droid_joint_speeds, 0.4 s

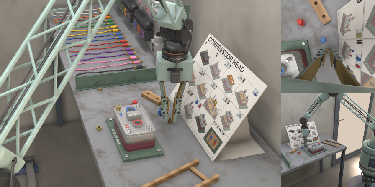R joints 89 49 91 0 40 -34, 50 -854 28, 0 0 -100, -82 -58 0, 16. Torso joints 99. Base. Camera -591 392 930, 45 -74 -50, -84 -54 3

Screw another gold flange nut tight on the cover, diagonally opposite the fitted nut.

[0.00, -0.09, 0.02, 0.00, 0.07, -0.35, 0.92, 0.000, 0.000, 0.000, 0.000]
